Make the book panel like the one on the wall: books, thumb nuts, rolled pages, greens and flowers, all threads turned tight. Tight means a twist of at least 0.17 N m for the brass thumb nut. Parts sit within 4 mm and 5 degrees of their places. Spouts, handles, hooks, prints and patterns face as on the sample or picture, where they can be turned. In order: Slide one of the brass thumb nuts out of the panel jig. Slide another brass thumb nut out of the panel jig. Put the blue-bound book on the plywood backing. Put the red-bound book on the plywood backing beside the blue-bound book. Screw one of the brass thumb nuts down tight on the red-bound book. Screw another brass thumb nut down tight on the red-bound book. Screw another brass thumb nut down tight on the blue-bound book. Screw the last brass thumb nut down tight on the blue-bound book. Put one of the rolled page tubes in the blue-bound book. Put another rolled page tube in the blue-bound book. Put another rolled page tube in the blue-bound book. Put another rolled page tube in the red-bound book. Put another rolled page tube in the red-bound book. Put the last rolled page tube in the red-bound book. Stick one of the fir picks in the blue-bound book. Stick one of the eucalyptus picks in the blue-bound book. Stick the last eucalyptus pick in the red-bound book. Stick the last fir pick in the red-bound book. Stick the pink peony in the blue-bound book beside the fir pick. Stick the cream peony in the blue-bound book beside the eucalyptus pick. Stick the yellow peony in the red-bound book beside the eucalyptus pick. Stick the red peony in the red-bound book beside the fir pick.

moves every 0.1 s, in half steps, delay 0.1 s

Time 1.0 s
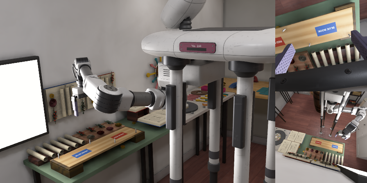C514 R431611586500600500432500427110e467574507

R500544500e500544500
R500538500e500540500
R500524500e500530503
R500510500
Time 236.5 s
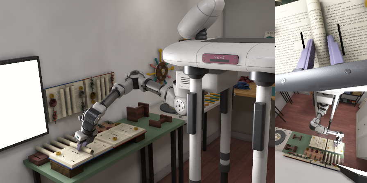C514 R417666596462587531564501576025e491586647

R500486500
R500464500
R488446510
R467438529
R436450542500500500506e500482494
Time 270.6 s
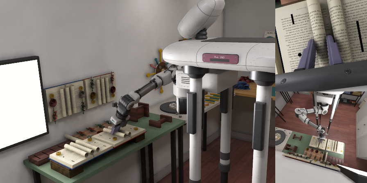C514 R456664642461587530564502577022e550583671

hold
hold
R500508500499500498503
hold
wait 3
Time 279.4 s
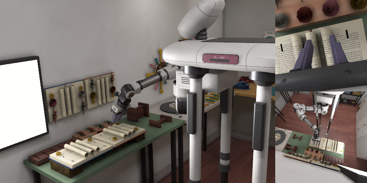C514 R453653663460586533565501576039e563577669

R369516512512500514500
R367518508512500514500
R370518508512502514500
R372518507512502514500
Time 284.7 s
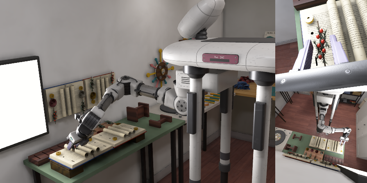C514 R412654573447573544564500577034e477590632

R504510465
R502504487
hold
hold
hold
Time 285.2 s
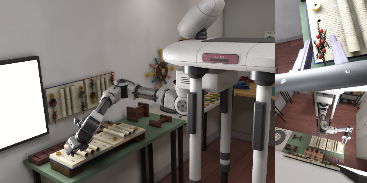C514 R413655567447573544564500577034e473592625

R498514501
R498528501
R497534500
R500528500
R500524500
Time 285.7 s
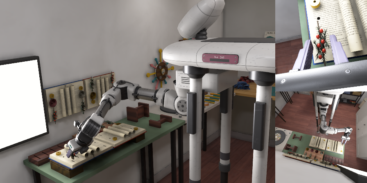C514 R412659567447573544564500577034e472595624

R500522500
R500520500e496506493
R500524500e499504498
hold
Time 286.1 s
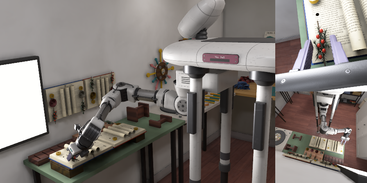C514 R412663567447572544564500577034e472597624

hold
R498510501
hold
hold
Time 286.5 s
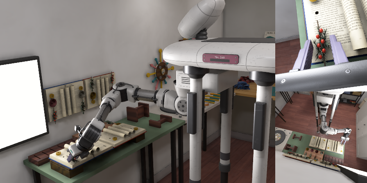C514 R413664567447572544564500577034e472597624

R498512501
R498516501
hold
hold
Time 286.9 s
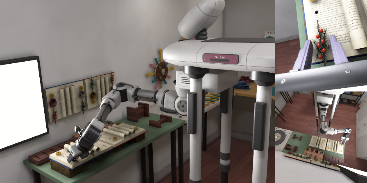C514 R413665567447572544564500577034e472597623

R498514501500500497511
hold
hold
hold
hold
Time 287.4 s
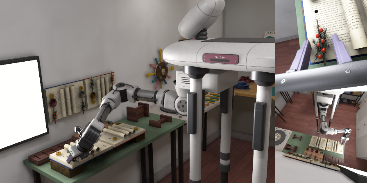C514 R413665567447572545564500577044e472597623

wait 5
R497506503
R498488501
R498468501
R498456501
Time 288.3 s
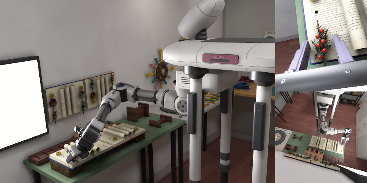C514 R412664567448573544564499577045e472597623

R498460501
R498478501
R498492501
hold
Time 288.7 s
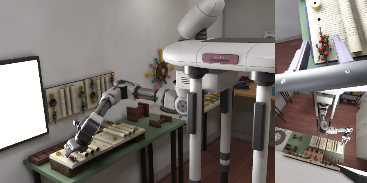C514 R412658567448573544564499577045e472593624

R500500500500500500462
hold
hold
hold
hold
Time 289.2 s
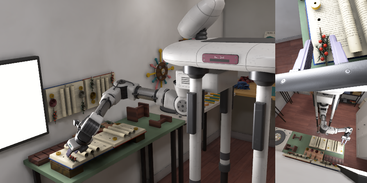C514 R412657567448573544564499577026e472593624

hold
hold
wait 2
R500506500
R500512500
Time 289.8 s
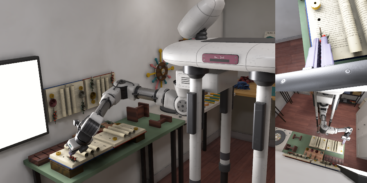C514 R412658567448573544564499577003e472593624

R500516500
R500516500
R500516500
R500516500
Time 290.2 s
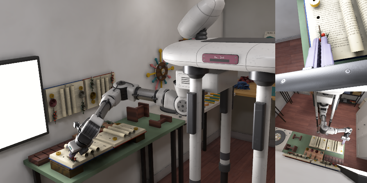C514 R412660567448573544564499577003e472595624

hold
hold
hold
hold
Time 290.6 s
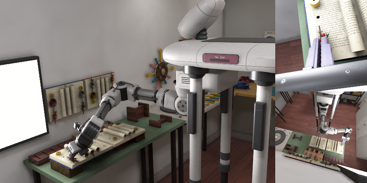C514 R412661567447572545564500577003e472595624

R500490503499500498540
R502470512499500498540e511474517
R506458547499500498540
R512464585499500498540
R513480617500500500538
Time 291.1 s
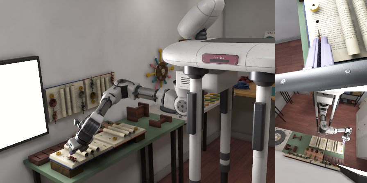C514 R413656570447573544564500577009e474592627

R514494627e576478593
R517500630
R518500629
R517500630
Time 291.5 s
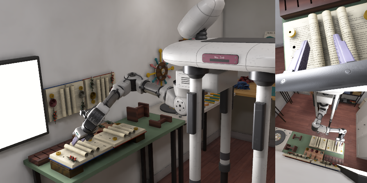C514 R415654594447573544564500577047e489587645

R517500630
R517500630e597484559
R518500629
R518500629
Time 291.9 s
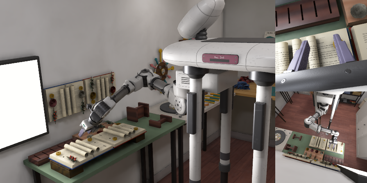C514 R418654620447573544564501577047e508586660

R518500629
R517500630
R515500629e576494522
R517500628
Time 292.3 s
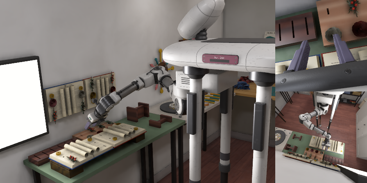C514 R422654649447573543564501577047e530585668

R518498629
R518500629
R517502628
R516512623
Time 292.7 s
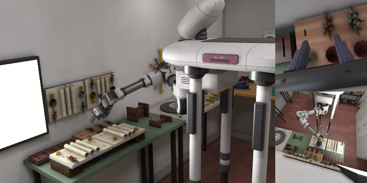C514 R425654672447573543564501577047e540585670

R516522615e528512505
R513526589
R508522559
R503514529
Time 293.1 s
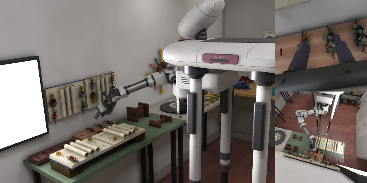C514 R428657694447573544564501577047e546587671

R502506512500500500500
hold
hold
R494522502
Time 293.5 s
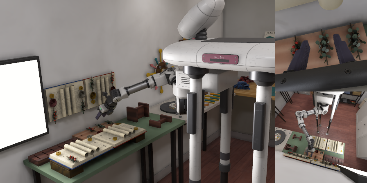C514 R428659698447573543564501577047e546588672

R491544505
R490560506
R492554506
R497548503
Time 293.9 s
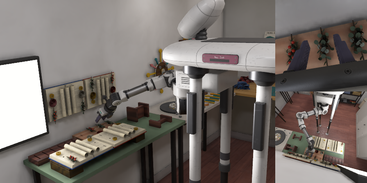C514 R427666699447573543564501577047e544593672

R501540502500500500497
R500524500
R500510500
R499502498500500500497
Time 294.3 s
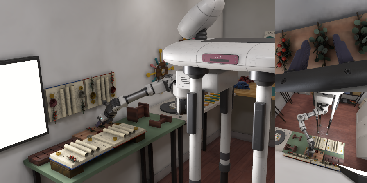C514 R427674699447573543564501577044e543599673

hold
R500500500500500500497
hold
R500500500500500500497
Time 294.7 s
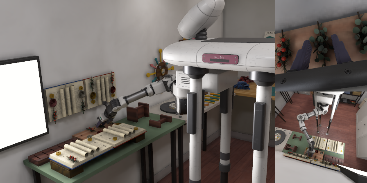C514 R426674699447573543564501577039e543599673

hold
R500500500500500500497
hold
hold
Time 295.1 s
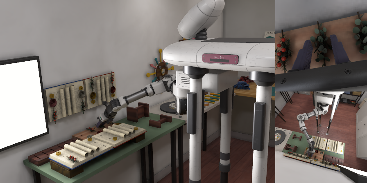C514 R426674699447573543564501577035e543599673

R500498500500500500497
R500486500
R500470500
R500452500
R500440500
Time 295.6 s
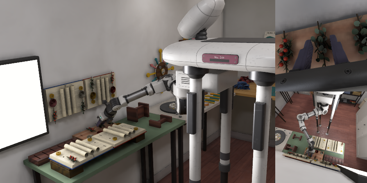C514 R426672699447573543564501577034e543598673

R502422496
R504414483e511436491
R510430444
R517458406
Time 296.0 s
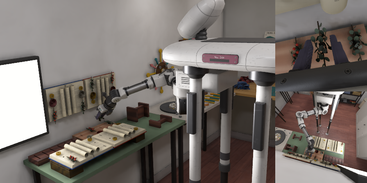C514 R427657698447572544564501577034e545588672

R524484380
R524494374
R524502371
R524502371
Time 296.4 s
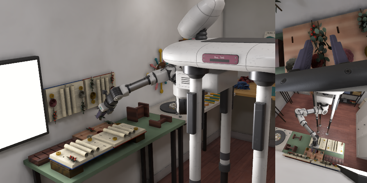C514 R432651674447573543564501577034e547582670

R524502371e468488493
R524500371
R523502370
R523502373
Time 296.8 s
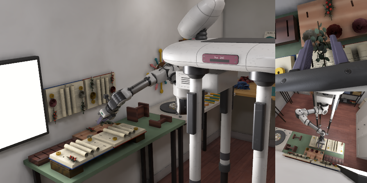C514 R436651651447573543564501577034e542580670

R523502373
R523502373
R524506374
R522512384
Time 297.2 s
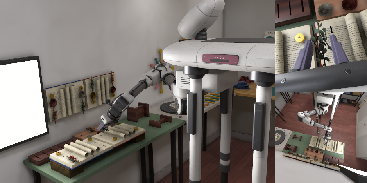C514 R441651626447573543564501577034e528581667

R519516408
R511514436e434506469
R506510466e464502483
hold
